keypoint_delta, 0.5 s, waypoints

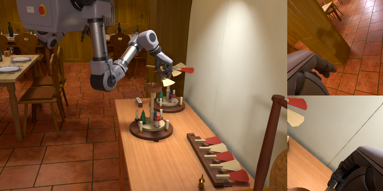R 111 371 1311, -4 100 4, 96 3 28, 7, tips 15 36 124, 21 59 125, 5 58 125, -12 43 55, -28 40 51. L -402 279 1915, 0 100 0, -58 0 -82, 96, tips 15 12 123, 26 -105 124, 5 -106 125, -16 -106 122, -40 -102 103. Base. Camera 1526, 1 35 94, 100 -3 0

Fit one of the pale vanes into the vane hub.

R501499501506501501493501498t505532485i499483493m500482491r500500500l500499500 L501500501500499499500499499 B446517498
